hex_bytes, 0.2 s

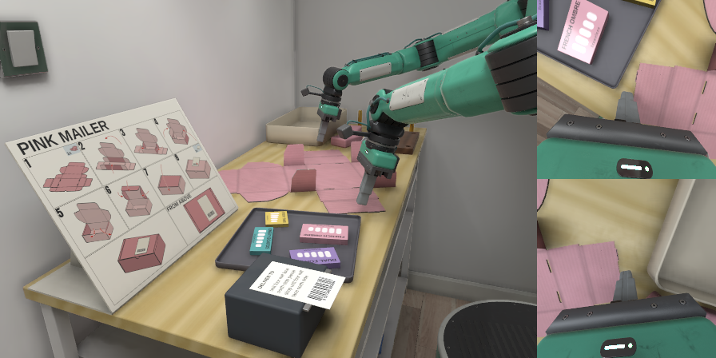R 170 363 1407, -25 97 -2, -6 0 100, 0. L 198 364 851, -26 96 -1, -4 -1 100, 0. Base. Camera 407, -1 34 94, 100 4 0

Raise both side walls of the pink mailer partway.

7E27FE89B8007FD81BFFF7F981289D800800800FFF800800800
